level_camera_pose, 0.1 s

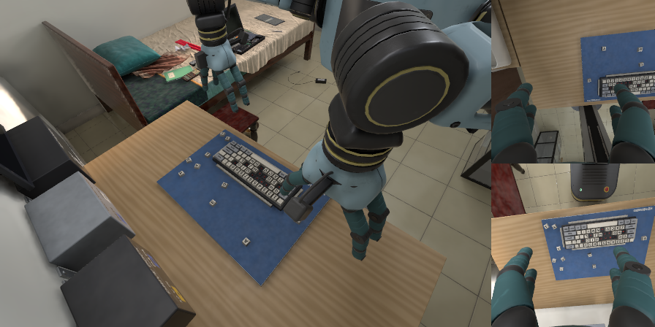R -87 345 509, 0 100 1, 65 0 -76, 112, tips 19 -66 131, 19 66 131, -19 66 131, -19 -66 131. L 93 313 150, 0 100 1, -65 0 76, 112, tips 19 66 131, 19 -66 131, -19 -66 131, -19 66 131. Base. Camera 606, -7 79 61, 100 9 0
R478586377500600501565500424112t500500500i500500500m500500500r500500500 L523578288500600501435500576112t500500500i500500500m500500500r500500500 B500500500

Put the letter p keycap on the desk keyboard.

R479586378500600500565500424112 L524578288500600500435500576112 B521540540
